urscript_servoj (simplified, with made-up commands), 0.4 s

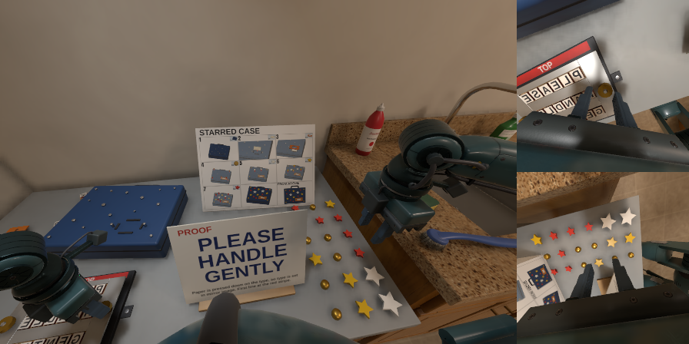R joints 93 80 -86 137 -85 94 -33, 303 -291 194, 0 0 -100, -100 1 0, 35. L joints 61 83 -82 134 73 -77 -165, 294 312 69, 1 -1 -100, -62 -79 0, 37. Torso joints 398. Base. Camera 114 -14 537, 77 -12 -62, -16 -99 0
right: servoj([1.6251, 1.4016, -1.5045, 2.3889, -1.4769, 1.6425, -0.5701])
right: rq_move(175)
left: servoj([1.0666, 1.4471, -1.4338, 2.3422, 1.2679, -1.3479, -2.8820])
left: rq_move(168)
set_torso([0.398])
set_base([0.000, 0.000, 0.0000])

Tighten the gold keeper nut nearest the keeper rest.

left: servoj([1.0537, 1.5781, -1.3791, 2.3010, 1.3529, -1.3147, -2.3341])
